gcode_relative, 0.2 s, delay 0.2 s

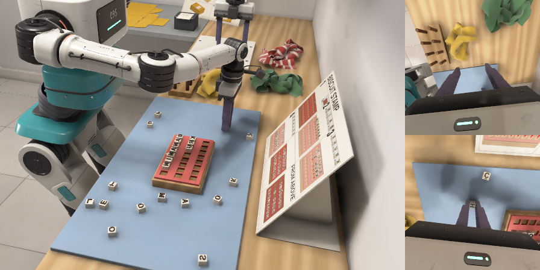R 514 -1 32, -1 0 -100, -11 -99 0, 17. L 482 226 204, 0 0 -100, 100 -2 0, 77. Base. Camera 602 -1035 664, -13 83 -55, 98 19 5

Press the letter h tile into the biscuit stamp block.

T1 G91 G1 X-0.6 Y-0.8 Z19.9 A0.0 B0.0 C0.0 S0.0
